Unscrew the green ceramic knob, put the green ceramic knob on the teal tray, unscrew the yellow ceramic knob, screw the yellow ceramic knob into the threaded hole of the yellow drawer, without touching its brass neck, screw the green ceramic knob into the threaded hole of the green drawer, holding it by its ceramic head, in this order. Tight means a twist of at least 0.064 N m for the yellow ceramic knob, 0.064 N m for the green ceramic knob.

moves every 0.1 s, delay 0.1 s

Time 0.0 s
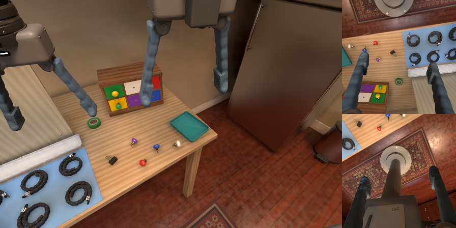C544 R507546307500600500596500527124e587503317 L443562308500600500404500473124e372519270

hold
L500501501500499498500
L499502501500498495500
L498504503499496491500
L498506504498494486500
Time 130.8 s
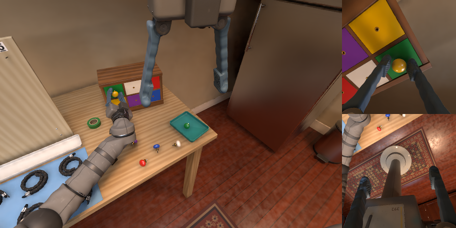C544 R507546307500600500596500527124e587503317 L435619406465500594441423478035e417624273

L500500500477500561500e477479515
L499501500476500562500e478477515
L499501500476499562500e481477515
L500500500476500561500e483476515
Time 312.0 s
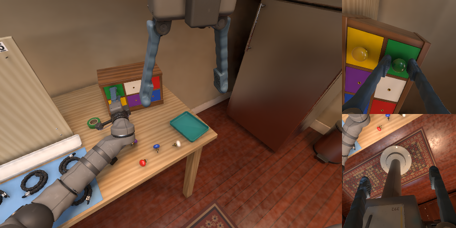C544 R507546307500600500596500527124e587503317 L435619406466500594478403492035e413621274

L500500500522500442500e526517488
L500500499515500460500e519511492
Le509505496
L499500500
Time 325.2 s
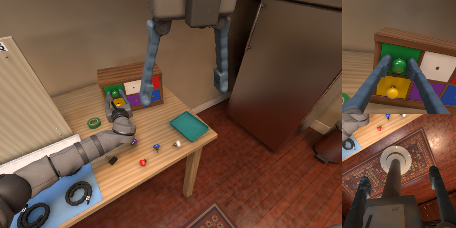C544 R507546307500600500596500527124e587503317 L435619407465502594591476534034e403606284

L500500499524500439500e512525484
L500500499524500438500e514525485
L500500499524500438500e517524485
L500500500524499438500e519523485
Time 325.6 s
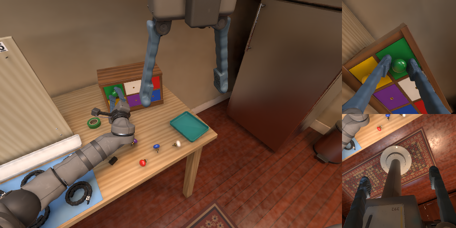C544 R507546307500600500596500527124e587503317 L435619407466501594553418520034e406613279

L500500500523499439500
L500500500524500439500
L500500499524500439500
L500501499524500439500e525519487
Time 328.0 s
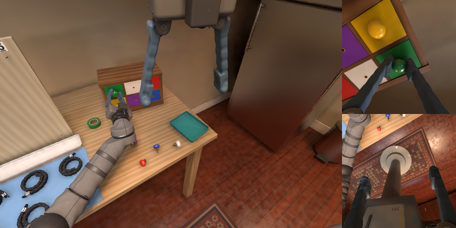C544 R507546307500600500596500527124e587503317 L435619406465499594430434473024e422627270

L500500501478500557500e474483513
L500500501477500561500e472480514
L500500501476501562500e474478515
L501501501476501562500e477478515
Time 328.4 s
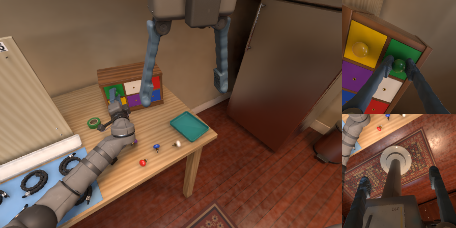C544 R507546307500600500596500526124e587503317 L435619406465500594484401494024e415622273

L501501501476501562500e479477515
L501501501477500562500e482476516
L501501501477501562500
L501501501476501562500
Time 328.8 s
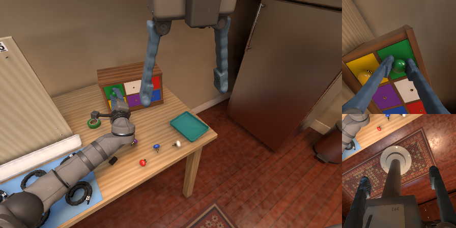C544 R507546307500600500596500526124e587503317 L435619406465501594564427524024e406612280

L500501501476501562500
L500501501476500563500e489473517
L500502501476500563500e491472517
L500502501476500562500e493471517
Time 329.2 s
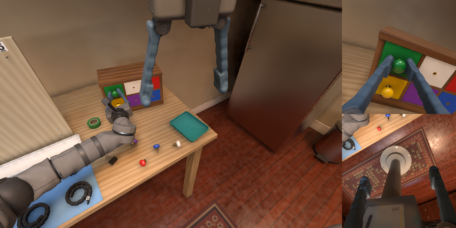C544 R507546307500600500596500527124e587503317 L435619407464501593593492536024e403606284

L500502501476501562500
L500502501476501562500
L500502501476500562500
L500501501476500562500
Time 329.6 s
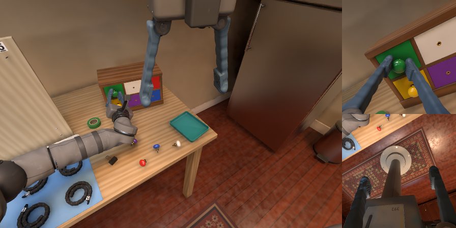C544 R507546307500600500596500527124e587503317 L435619407464501593562575524024e401593291

L500501500476500562500e502470516
L499501500476500562500e503468516
L499501500476500562500
L499501501476500562500
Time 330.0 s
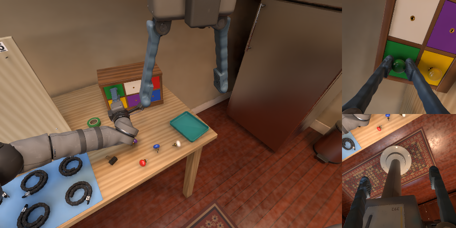C544 R507546307500600500596500527124e587503317 L435619407463500593500600500024e401586295

L499501501476500562500
L499500501478500558500
L499500501484500541500
L499500501491500522511
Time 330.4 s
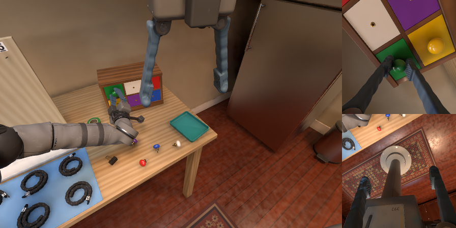C544 R507546307500600500596500527124e587503317 L435619407464499593429566473024e405574301

hold
hold
hold
L500500500
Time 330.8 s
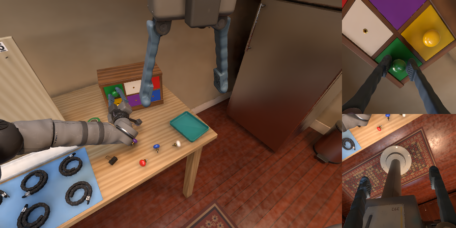C544 R507546307500600500596500527124e587503317 L434619407464499593425560471035e405573302

hold
L501500500502500496500
L500500500508500478500
L500501500516500458500e493518492
L500500499521500444500
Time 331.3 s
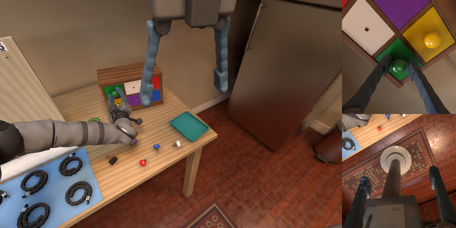C544 R507546307500600500596500526124e587503317 L435619407464500593435572475035e404576300

L500500499524500440500
L500500500524500439500
L499501500524500439500
L499500500524500439500e495527485
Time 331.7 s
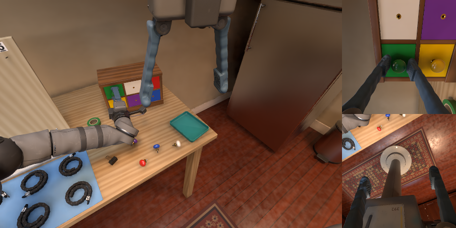C544 R507546307500600500596500527124e587503317 L435619407463501593504600501035e401587295

L500500499524500439500e497526485
L500500500524500439500e499526485
L500500500524500439500e501527484
L500500500524500439500e503527484
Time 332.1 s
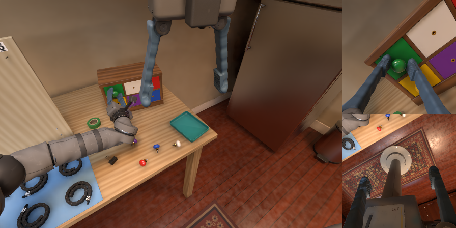C544 R507546307500600500596500527124e587503317 L435619407464502593565572524035e401594291

L500500499524500438500e504527484
L500500499524500438500e506527484
L500500500524500439500e509527484
L501500500524500439500e511526484
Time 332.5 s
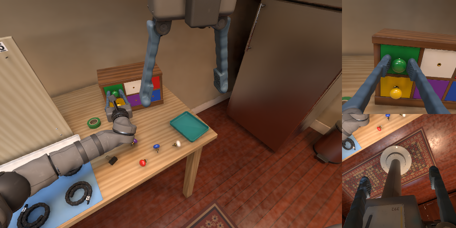C544 R507546307500600500596500527124e587503317 L435619407465502594593497535035e402603285

L500500500524500439500e513526484
L500500499524500439500e514525485
L500500500524499439500e517524485
L500500500524499438500e519523485
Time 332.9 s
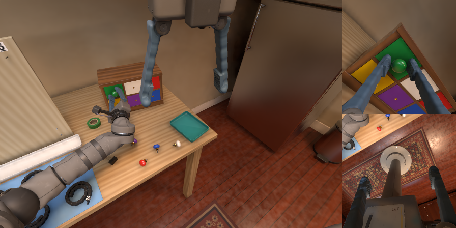C544 R507546307500600500596500527124e587503317 L435619407466501594561424523035e406613279

L500500500524500438500e520522485
L500500499524500439500e521521485
L500500499524500439500e524520486
L500500499524500439500e526519487
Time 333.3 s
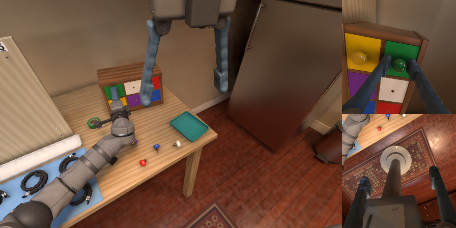C544 R507546307500600500596500527124e587503317 L435619407466500594488401496035e413621274

L500500500522500442500e526517488
L500500500515500460500e519511492
L500500500508500480500e509505496
hold
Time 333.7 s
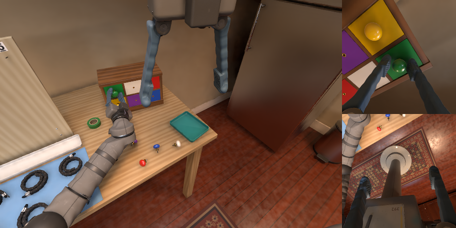C544 R507546307500600500596500526124e587503317 L435619407466499594427438473035e422627270

L500500500501500499484
hold
hold
hold
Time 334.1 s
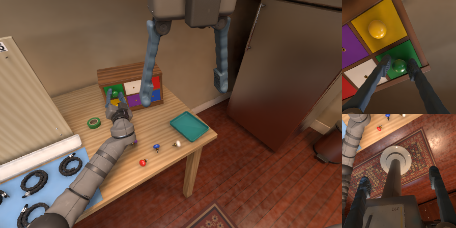C544 R507546307500600500596500527124e587503317 L435619407466499594425440472031e422627270

hold
hold
hold
L500500500499500500493
L500500500499500500504
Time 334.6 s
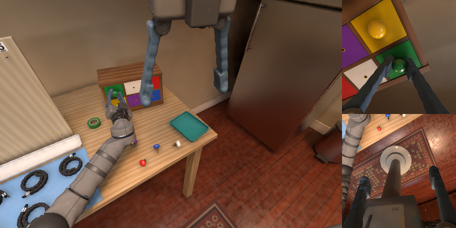C544 R507546307500600500596500527124e587503317 L435619407466499594425440472024e422627270

hold
hold
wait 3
L501500500492500522500
L501500501484500543500
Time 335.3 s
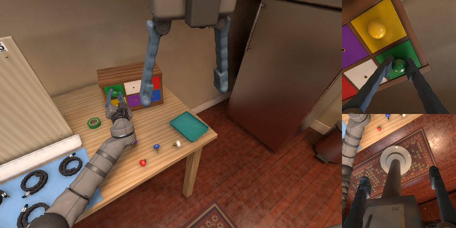C544 R507546307500600500596500527124e587503317 L435619407465499594426439472024e422627270

L500500501478500558500e474483512
L500500501477500561500e473480514
L501500501477501562500e474478515
L501501501477501562500e477478515
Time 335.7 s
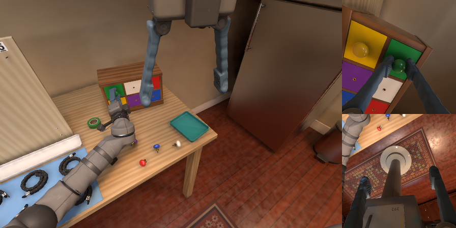C544 R507546307500600500596500526124e587503317 L435619407465500594484401494024e415622273

L501501501476501562500e479477515
L501501501476500562500e482476515
L501501501476500562500e484475516
L501501501477500562500
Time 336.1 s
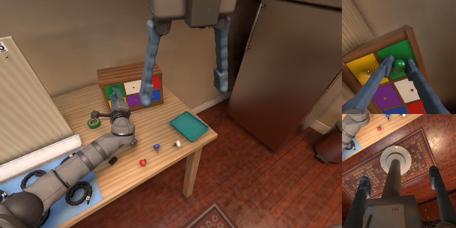C544 R507546307500600500596500526124e587503317 L435619407465501594557421522024e407614279

L500501501476501562500
L500502501476501562500
L500502501476501562500e491472516
L500502501476500562500e493471517
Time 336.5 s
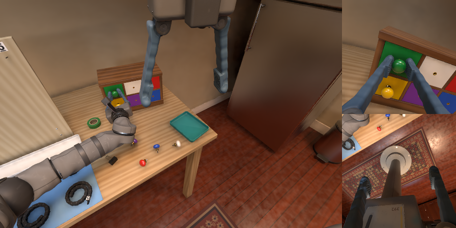C544 R507546307500600500596500527124e587503317 L435619407465501594593492535024e403606284

L500502501476500562500e495471517
L500502501476500562500e496472516
L500502500476500562500e498472515
L500501500476500562500
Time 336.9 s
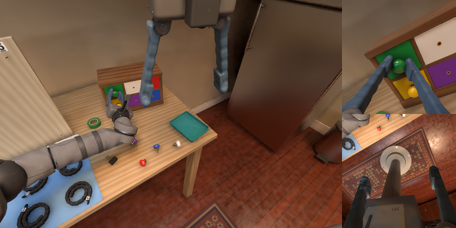C544 R507546307500600500596500527124e587503317 L435619407464501593562575524024e401593291

L500501500476500562500
L499501501476500562500
L499501501477500561500
L499501501477500561500e507469515
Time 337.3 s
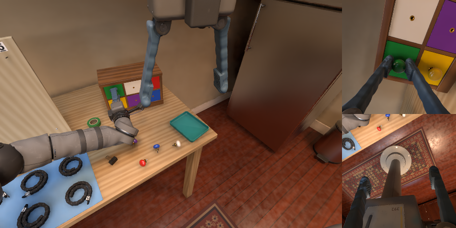C544 R507546307500600500596500527124e587503317 L435619407463500593499600500024e401586295

L499501501476500561500
L499500501477500558500
L499500500484500541500
L499500500491500522511
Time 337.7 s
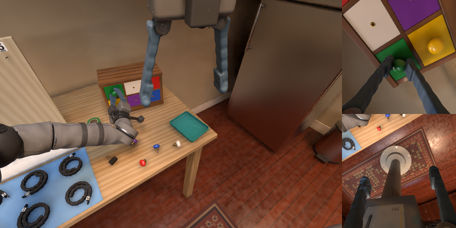C544 R507546307500600500596500527124e587503317 L435619407464499593429566474024e405573301

hold
L500500500499500502500
hold
L501500500502500496500
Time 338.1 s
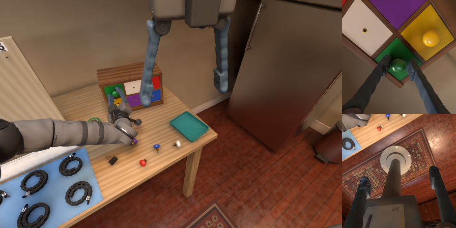C544 R507546307500600500596500527124e587503317 L435619407464499593425559472035e405572302

L500500500508500478500
L500500500516500458500
L500500500521500444500
L499501500523500439500e491528487
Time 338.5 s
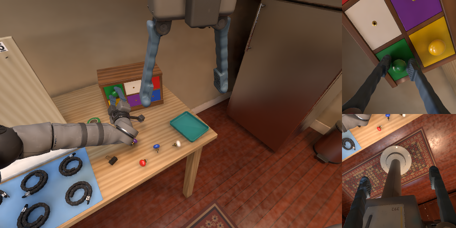C544 R507546307500600500596500526124e587503317 L435619407463500593457589483035e403579299

L500500500524500439500e493527486
L500500500524500439500e494527486
L500500500524500439500e496528485
L500500500524500439500e497528484
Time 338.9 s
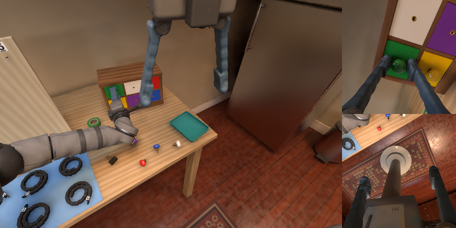C544 R507546307500600500596500527124e587503317 L435619407463501593523597508035e401586295

L500500500524500439500e499528484
L500500499524500439500e501528484
L500500499524500438500e503528484
L500500499525500438500e504527484
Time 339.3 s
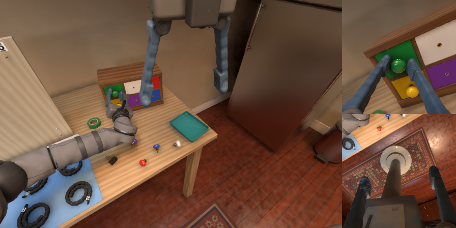C544 R507546307500600500596500527124e587503317 L435619407464502593587538532035e401599288

L500500500524500439500
L500500500524500439500
L500500500524500439500
L500500500524500439500
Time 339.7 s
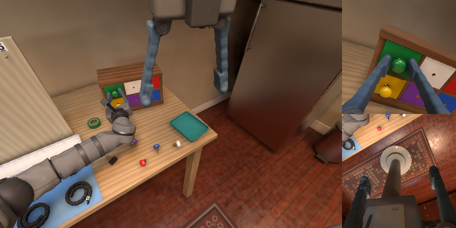C544 R507546307500600500596500527124e587503317 L435619407465502594584457532035e404608282

L500500500524500439500e514524485
L500500499524500438500e515522486
L499500499524500438500e517522486
L500500499523500439500e520522486
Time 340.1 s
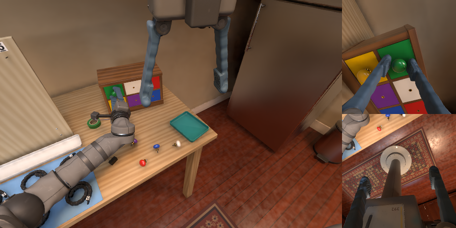C544 R507546307500600500596500527124e587503317 L435619407466501594536408514035e408615278

L500500500523500439500e523521486
L500500500523500439500e525520487
L500500500524499438500e526519487
L500500499523499442500
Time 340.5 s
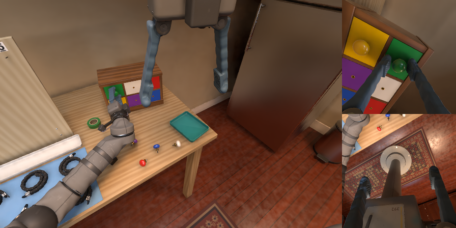C544 R507546307500600500596500527124e587503317 L435619407466500594461409486035e415623273

L500500499516500460500
L500500499508500481500
L499500500
L501500501500500499484
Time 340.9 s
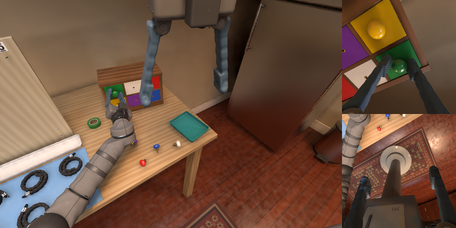C544 R507546307500600500596500527124e587503317 L435619407465499594426439472035e422627270

hold
L500499500
hold
hold
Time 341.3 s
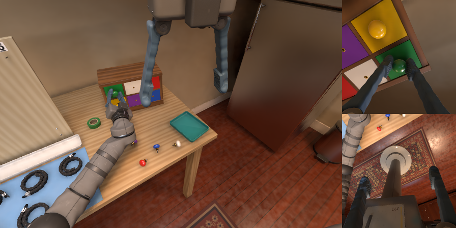C544 R507546307500600500596500527124e587503317 L435619407465499594425440472024e423627270

hold
hold
L500500500500500500493
L500500500500500500504
hold
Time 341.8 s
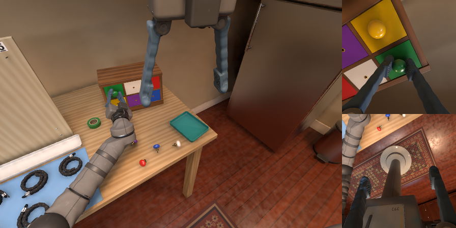C544 R507546307500600500596500527124e587503317 L435619407465499594425440472024e423627270

hold
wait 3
L500500500492500522500
L500500501484500543500
L500500501478500558500e473483513
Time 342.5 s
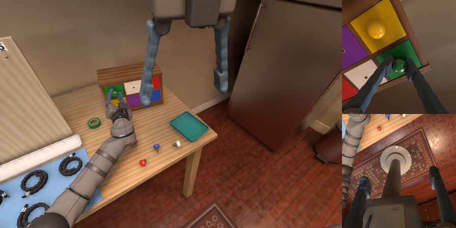C544 R507546307500600500596500527124e587503317 L435619407465499594435428476024e420626271

L500500501477500561500e472480514
L500500501477500562500e474478515
L501501501477501562500e477478514
L501501501477501562500e479477515
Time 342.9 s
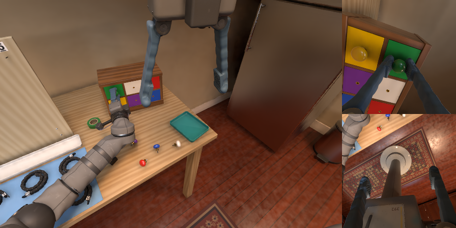C544 R507546307500600500596500527124e587503317 L435619407465500594494400498024e413620275

L501501501477501562500e482476515
L501501501477500562500e484476515
L501501501476500562500e486475516
L500501501476500562500e488474516
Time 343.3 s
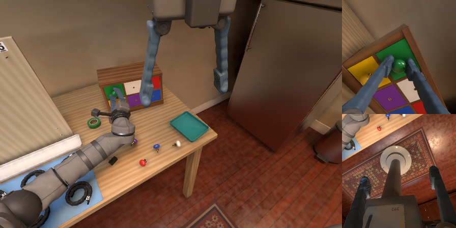C544 R507546307500600500596500526124e587503317 L435619407465501594565428524024e406612280

L500501501476500561500e489474516
L500501501476500561500e491474516
L500501501476500562500e493473516
L500501500476501562500e495473516
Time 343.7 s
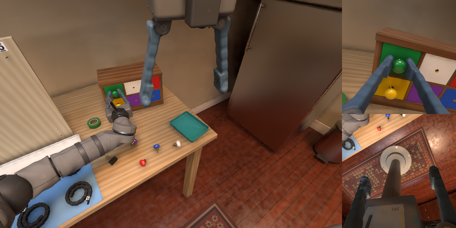C544 R507546307500600500596500527124e587503317 L435619407464501593593512535024e401600287

L500501500476501562500e496472515
L500501500477500562500e498472516
L500501501477500561500
L500501501476500561500
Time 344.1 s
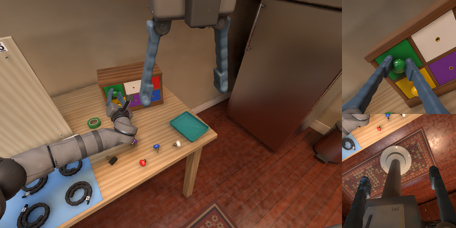C544 R507546307500600500596500527124e587503317 L435619407464501593561575523024e401593291

L500501501476500561500
L499501501476500561500
L499501501476500561500e507469515
L500501501476500561500e510468515
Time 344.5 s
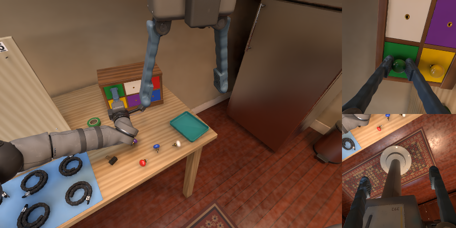C544 R507546307500600500596500527124e587503317 L435619407464500593490599496024e402583297

L500501500478500558500e511470514
L499500500484500541500
L499500500491500522511
L500500500497500508500
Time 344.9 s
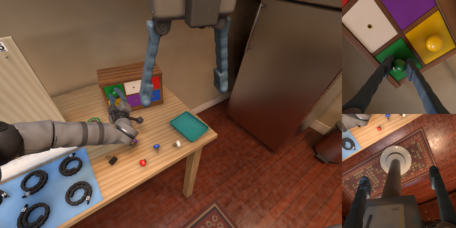C544 R507546307500600500596500527124e587503317 L435619407464499593429566473024e405573301

hold
hold
hold
hold
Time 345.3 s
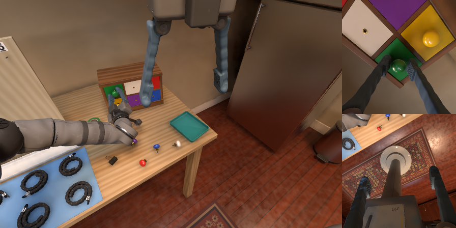C544 R507546307500600500596500527124e587503317 L434619407464499593425559472035e406572302

L500500500501500496500
L500500500508500478500
L500500500516500458500
L500501500521500444500
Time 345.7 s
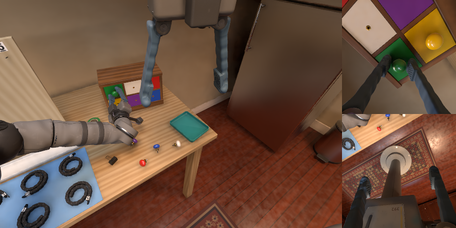C544 R507546307500600500596500526124e587503317 L435619407464500593435572475035e405573301

L499500500523500440500
L500500500524500439500
L500500500524500439500e494528486
L500500500524500438500e496527486
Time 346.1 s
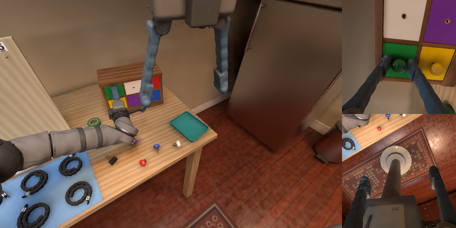C544 R507546307500600500596500527124e587503317 L435619407463501593514599504035e401586295

L500500500525500439500e497526485
L500500499525500439500
L500500499524500439500
L500500500524500439500
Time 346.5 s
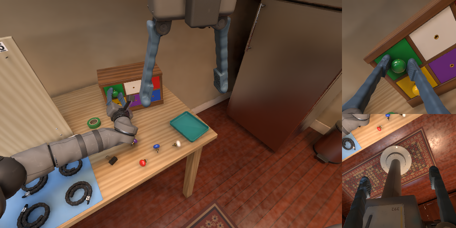C544 R507546307500600500596500527124e587503317 L435619407464502593578556529035e401596290

L500500500524500439500
L500501500524500439500e506525485
L500500499524500439500e507524485
L500500500524500439500e509524485
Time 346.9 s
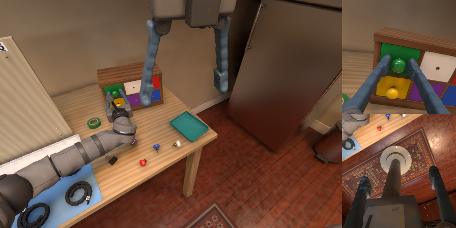C544 R507546307500600500596500527124e587503317 L435619407465502594593487535035e402604285

L500500500524500438500e512525484
L500500500524500438500e514525484
L500500499524500438500e516524484
L500500499524500439500e518523485
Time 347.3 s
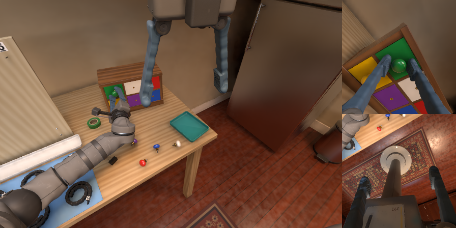C544 R507546307500600500596500527124e587503317 L435619407466501594545412517035e408615278

L500500500524500439500e520522486
L500500500524500439500e522521486
L500500500523500438500e524520486
L500500499523500439500e526519487
